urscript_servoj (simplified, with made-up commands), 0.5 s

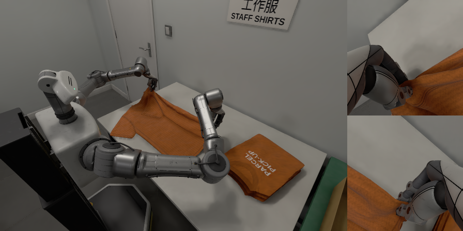R joints 61 60 -43 105 69 -92 51, 674 -294 117, -26 0 -96, 96 0 -26, 0, tips 17 41 134, 26 53 135, 6 53 135, -11 51 132. L joints 63 61 -46 105 69 -91 53, 675 284 116, -26 0 -96, -96 -1 26, 0, tips 18 -48 131, 19 -65 136, 6 -62 136, -12 -57 132. Torso joints 581. Base. Camera 3 -677 792, 53 57 -63, 72 -70 -2
right: servoj([1.0713, 1.0544, -0.7565, 1.8355, 1.1978, -1.6117, 0.8893])
right: rq_move(255)
right: set_thumb([0.017, 0.041, 0.134])
right: set_index([0.026, 0.053, 0.135])
right: set_middle([0.006, 0.053, 0.135])
right: set_ring([-0.011, 0.051, 0.132])
left: servoj([1.0993, 1.0568, -0.7998, 1.8411, 1.2067, -1.5944, 0.9225])
left: rq_move(255)
left: set_thumb([0.018, -0.048, 0.131])
left: set_index([0.019, -0.065, 0.136])
left: set_middle([0.006, -0.062, 0.136])
left: set_ring([-0.012, -0.057, 0.132])
set_torso([0.581])
set_base([0.000, 0.000, 0.0000])

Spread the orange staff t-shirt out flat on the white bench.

right: servoj([1.1117, 0.9291, -0.8284, 1.5643, 1.1970, -1.5900, 0.7525])
right: set_thumb([0.023, 0.082, 0.112])
right: set_index([0.018, 0.030, 0.123])
right: set_middle([0.005, 0.040, 0.128])
right: set_ring([-0.011, 0.052, 0.132])
left: servoj([1.1330, 0.9317, -0.8646, 1.5738, 1.2170, -1.5773, 0.7860])
left: set_thumb([0.021, -0.077, 0.115])
left: set_index([0.022, -0.039, 0.125])
left: set_middle([0.005, -0.049, 0.130])
left: set_ring([-0.012, -0.055, 0.132])
